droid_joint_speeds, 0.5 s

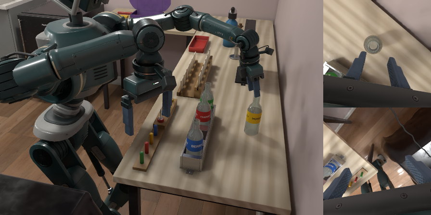R joints 148 64 -126 95 -66 106 -123, 402 -388 345, 0 0 -100, -50 -86 0, 110. L joints 105 13 -112 52 -81 78 -119, 655 152 201, 24 12 -96, 42 -91 0, 44. Torso joints 387. Base. Camera 604 -1051 773, -22 84 -49, 97 26 2

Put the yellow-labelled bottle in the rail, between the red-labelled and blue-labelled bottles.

[0.00, 0.00, 0.00, 0.00, 0.00, 0.00, 0.00, 0.00, -0.06, -0.03, 0.02, -0.24, 0.03, 0.02, -0.23, 0.60, 0.000, 0.000, 0.000, 0.000]
